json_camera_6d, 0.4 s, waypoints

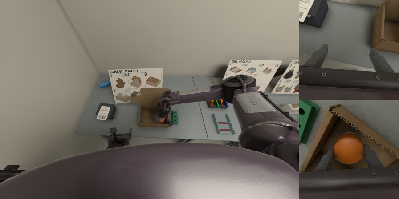R 83 143 767, 1 43 91, -80 55 -25, 60. L -172 203 644, -5 -22 97, 100 -6 4, 90. Base. Camera 791, 0 -53 -85
{"right": {"position": [0.083, 0.143, 0.767], "rotation": [0.604, 0.720, -0.343, -0.797, 0.549, -0.252], "gripper": 0.060}, "left": {"position": [-0.172, 0.203, 0.644], "rotation": [-0.053, -0.974, -0.221, 0.997, -0.063, 0.039], "gripper": 0.090}, "base": [0.000, 0.000, 0.000]}

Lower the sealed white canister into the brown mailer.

{"right": {"position": [0.082, 0.145, 0.769], "rotation": [0.604, 0.720, -0.341, -0.797, 0.548, -0.254], "gripper": 0.075}, "left": {"position": [-0.171, 0.202, 0.645], "rotation": [-0.054, -0.974, -0.221, 0.997, -0.065, 0.042], "gripper": 0.090}, "base": [0.000, -0.001, 0.000]}
